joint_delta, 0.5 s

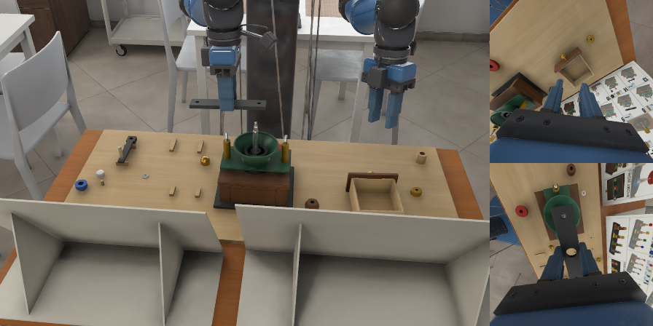R joints -19 18 102 0 -113 110, 526 -62 249, 13 4 -99, 99 -2 13, 32. L joints 6 7 109 0 -105 -51, 506 258 210, 20 2 -98, 70 70 16, 33. Torso joints 831. Base. Camera 1393 53 787, -78 -7 -63, -9 100 0

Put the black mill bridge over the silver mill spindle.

R439558345503524562470 B500500500
